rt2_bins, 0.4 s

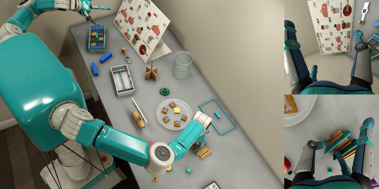R 473 -509 33, 1 0 -100, -8 -100 0, 26, tips 0 -20 123, 91 0 113, 0 20 123, -96 0 108. L 489 262 329, 81 -12 -57, -53 -56 -64, 126, tips 0 73 123, 96 0 108, 0 -73 123, -96 0 108. Base. Camera -82 -775 1272, 36 43 -83, 77 -63 1

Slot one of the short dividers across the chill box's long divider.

0 128 128 126 128 128 128 202 128 128 128 128 128 128 128 128 128 128 128 128 128 128 128 128 128 128 0 128 128 128 128 128 128 128 128 128 128 128 128 128 128 128
